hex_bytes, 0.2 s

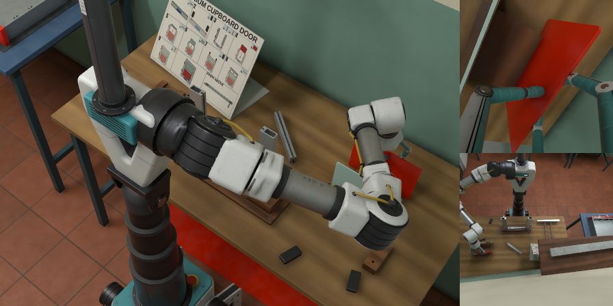R 446 1439 1088, 19 95 23, 60 -30 74, 28, tips 0 7 192, 22 16 200, -21 16 200. Base. Camera 1569, 0 79 61, 100 0 0

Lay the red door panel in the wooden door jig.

7FF83675F800800800C92800800800800800800800800800800800800
